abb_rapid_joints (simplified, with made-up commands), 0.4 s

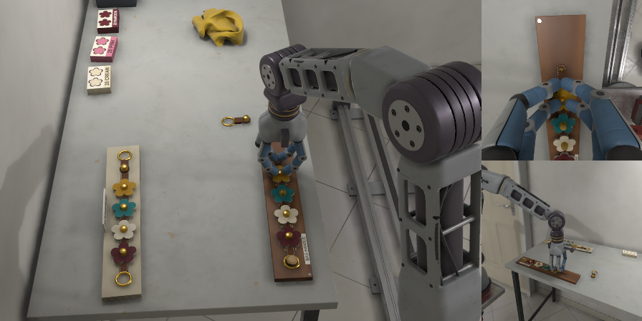R joints 64 12 110 -1 55 116, 520 -434 37, 0 -5 -100, -100 -1 0, 0, tips 18 -8 146, 18 5 147, -18 13 146, -18 -9 147. Torso joints 149. Base. Camera 650 454 978, -4 -69 -72, -100 5 1
MoveAbsJ [64.1,12.3,110.0,-1.5,55.0,116.4], v10, fine, tool0;
g_MoveTo 0.0;
Set_thumb [18.4,-7.6,146.1];
Set_index [18.4,5.3,146.7];
Set_middle [-18.4,12.6,146.3];
Set_ring [-18.4,-8.6,146.7];
Set_torso [148.9];
Set_base [0.0,0.0,0.0];

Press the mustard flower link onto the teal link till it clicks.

MoveAbsJ [64.1,11.9,109.3,-1.5,56.0,116.1], v20, fine, tool0;
g_MoveTo 24.7;
Set_thumb [18.4,-20.3,146.2];
Set_index [18.4,20.3,146.6];
Set_middle [-18.4,19.0,146.3];
Set_ring [-18.4,-19.2,146.3];
